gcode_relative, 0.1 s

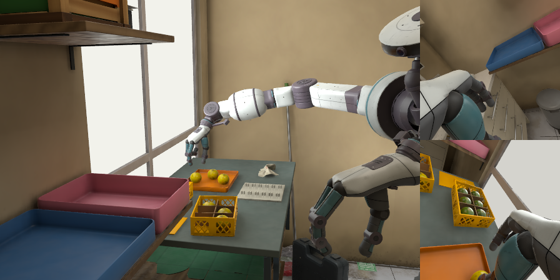R 766 -706 120, 3 3 -100, 82 57 4, 32, tips 22 22 153, 22 94 155, 9 54 93. L 536 489 273, 21 3 -98, -97 -13 -21, 59, tips 21 -18 154, 34 -97 155, 9 -98 155. Base. Camera 788 1090 574, -5 -98 -19, -100 5 -2

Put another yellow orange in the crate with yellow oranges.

T1 G91 G1 X0.8 Y-7.0 Z-8.1
T2 G91 G1 X0.0 Y0.0 Z0.0 A0.0 B0.0 C0.0 S59.8
